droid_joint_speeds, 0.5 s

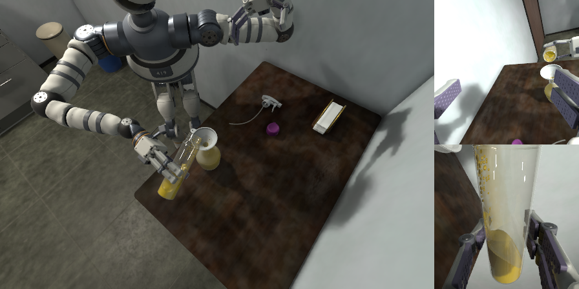R joints 108 26 81 101 -12 33 36, 574 83 190, 73 68 -7, 32 -25 91, 50. L joints 18 77 -99 135 103 89 5, 296 338 403, 93 -23 -29, -33 -86 -40, 120. Torso joints 391. Camera 778 205 737, -46 0 -89, 10 99 -6

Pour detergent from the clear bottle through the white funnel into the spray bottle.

[-0.01, 0.00, 0.00, 0.00, 0.01, 0.00, 0.02, 0.66, 0.00, 0.00, 0.00, 0.00, 0.00, 0.00, 0.00, 0.00, 0.000]
